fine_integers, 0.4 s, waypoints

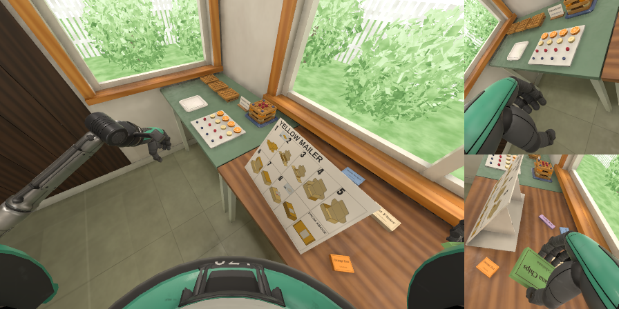R 139 -513 1041, -9 27 -96, 99 11 -6, 51, tips 15 13 124, 21 79 125, 4 79 125, -12 79 122, -28 90 109. L 458 248 1009, 0 -1 -100, -99 14 0, 42, tips 15 -18 124, 21 -75 125, 4 -75 126, -12 -75 121, -28 -78 110. Base. Head 0 48. Camera 88 -1 1429, 65 0 -76, 0 -100 0
13890,-51289,104107,-19337,-21370,-2131,5138,1493,1269,12430,2073,7896,12526,415,7918,12534,-1192,7877,12221,-2754,9031,10885,45808,24780,100912,20576,-23646,25,4197,1471,-1831,12414,2110,-7550,12538,409,-7508,12551,-1227,-7547,12124,-2784,-7776,10958,0,0,0,-13,8386

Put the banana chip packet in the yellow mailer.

4973,-47150,106371,-17325,-24850,-4172,3665,1525,2473,12322,2127,7162,12449,426,7587,12419,-1178,7756,12215,-2752,9037,10896,45788,24819,100929,20579,-23650,33,4225,1479,-1839,12415,2107,-7554,12535,407,-7502,12554,-1229,-7623,12112,-2791,-7790,10958,-12,7,0,-28,8388
